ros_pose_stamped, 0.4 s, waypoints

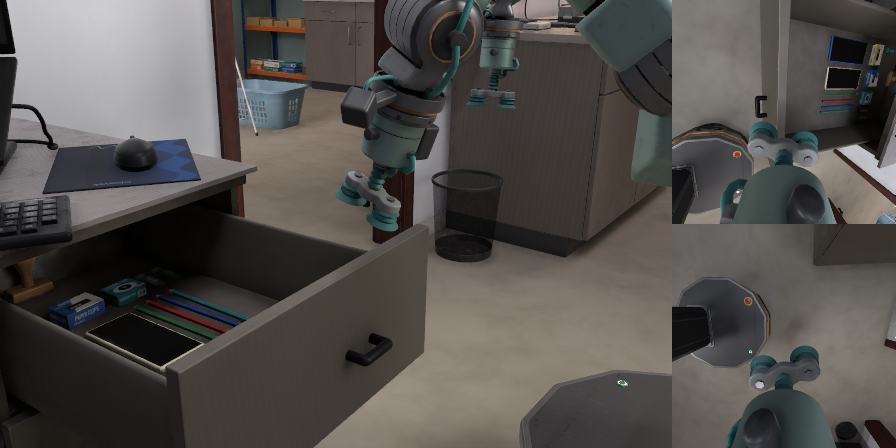R 383 55 230, -1 13 -99, 96 28 2, 40. L 255 556 215, 32 8 -94, 94 -16 30, 40. Camera -138 1072 439, 60 -72 -34, -77 -64 -1
right_pose: {position: {x: 0.3830, y: 0.0554, z: 0.2304}, orientation: {x: -0.599, y: -0.798, z: -0.048, w: 0.044}}
right_gripper: {position: 0.0400}
left_pose: {position: {x: 0.2553, y: 0.5563, z: 0.2155}, orientation: {x: 0.746, y: 0.645, z: 0.149, w: 0.073}}
left_gripper: {position: 0.0400}

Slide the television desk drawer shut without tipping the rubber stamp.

right_pose: {position: {x: 0.3828, y: 0.0554, z: 0.2306}, orientation: {x: -0.599, y: -0.798, z: -0.048, w: 0.044}}
left_pose: {position: {x: 0.1928, y: 0.6009, z: 0.1500}, orientation: {x: 0.606, y: 0.763, z: 0.197, w: 0.111}}
